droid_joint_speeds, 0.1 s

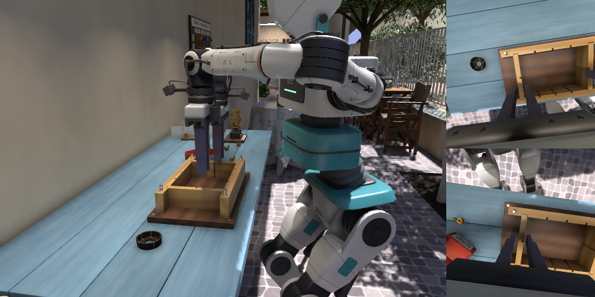R joints 106 15 -99 104 -76 82 -71, 381 -7 92, 0 0 -100, 38 93 0, 29. L joints 111 45 -103 101 105 -89 33, 460 213 131, 0 0 -100, -36 -93 0, 21. Torso joints 287. Base. Camera 559 1019 403, -18 -95 -26, -98 19 -1

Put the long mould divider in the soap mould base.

[0.20, 0.52, 0.06, 0.30, 0.17, 0.14, 0.51, 0.83, 0.00, -0.01, 0.00, -0.01, 0.00, 0.00, 0.01, 0.83, -0.001, 0.000, 0.000, 0.00]
